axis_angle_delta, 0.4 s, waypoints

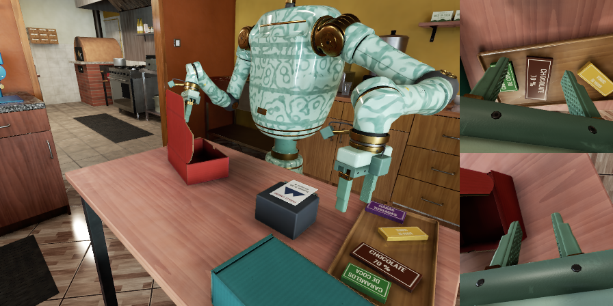R 410 -194 139, 35 22 -91, -4 -97 -25, 40. L 316 559 123, 3 2 -100, -100 1 -3, 70. Base. Camera 788 832 414, -47 -80 -37, -86 50 2

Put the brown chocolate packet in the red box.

right position: 0.0 0.0 0.0
left position: -2.0 9.7 -2.0; rotation: -0.06 0.33 0.94 8.3
base: 0.0 0.0 0.0
